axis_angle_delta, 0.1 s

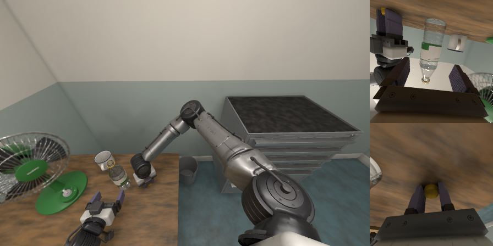R 474 -307 16, 0 0 -100, -56 -83 0, 30. L 554 -171 112, 37 -88 -31, 92 39 0, 88. Base. Camera 187 -81 685, 25 -73 -64, -95 -32 0

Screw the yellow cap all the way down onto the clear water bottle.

right position: 0.0 0.0 0.8; gripper: 0.0
left position: 0.0 0.0 0.0
base: 0.0 0.0 0.0
